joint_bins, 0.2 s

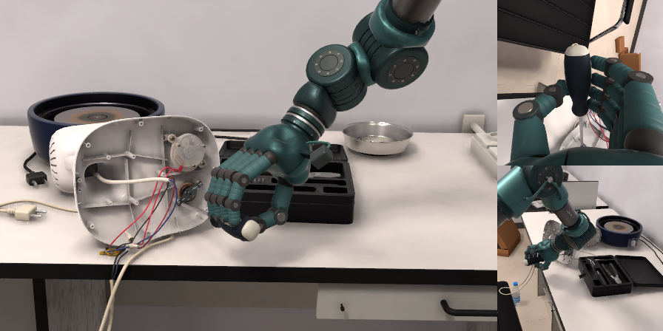R joints -22 49 101 -54 32 -63, 410 410 93, -44 56 -70, -21 69 69, 24, tips 0 -23 145, 35 18 146, 12 19 146, -12 18 146, -35 16 146. Camera -571 403 510, 94 -1 -33, 0 -100 2

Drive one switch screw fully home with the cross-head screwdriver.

128 128 127 128 128 128 19 128 128 128 128 128 128 128 128 128 128 128 128 128 128 128
